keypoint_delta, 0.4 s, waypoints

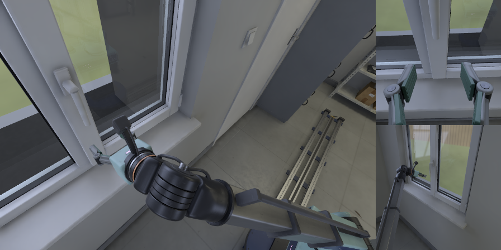R -127 396 244, -66 43 61, 68 0 74, 62. Base. Camera 1622, 12 77 63, 99 -16 0

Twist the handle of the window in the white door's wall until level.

R477517520496466515484467501 B500500500
